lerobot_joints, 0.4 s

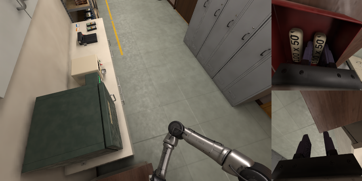R joints 35 52 -61 111 55 -85 -27, 417 -273 143, 0 0 -100, 98 -19 0, 35. L joints 47 -5 -76 46 47 -72 -26, 515 -59 19, 0 0 -100, -98 -19 0, 23. Torso joints 433. Base. Camera 475 -438 1161, -9 -48 -87, -97 26 -4
{"right_j1.pos": 35.2, "right_j2.pos": 51.8, "right_j3.pos": -61.3, "right_j4.pos": 110.6, "right_j5.pos": 54.7, "right_j6.pos": -84.9, "right_j7.pos": -26.9, "right_grip.pos": 37, "left_j1.pos": 46.7, "left_j2.pos": -5.3, "left_j3.pos": -76.4, "left_j4.pos": 45.9, "left_j5.pos": 46.6, "left_j6.pos": -72.1, "left_j7.pos": -26.1, "left_grip.pos": 24, "t1.pos": 433.4, "forward.pos": 0.0, "left.pos": 0.0, "turn_left.pos": 0.0}

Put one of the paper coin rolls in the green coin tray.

{"right_j1.pos": 35.4, "right_j2.pos": 51.5, "right_j3.pos": -61.4, "right_j4.pos": 110.3, "right_j5.pos": 54.7, "right_j6.pos": -84.9, "right_j7.pos": -27.4, "right_grip.pos": 37, "left_j1.pos": 48.5, "left_j2.pos": -2.7, "left_j3.pos": -77.4, "left_j4.pos": 52.9, "left_j5.pos": 48.1, "left_j6.pos": -75.8, "left_j7.pos": -22.9, "left_grip.pos": 0, "t1.pos": 432.5, "forward.pos": 0.0, "left.pos": 0.0, "turn_left.pos": 0.0}
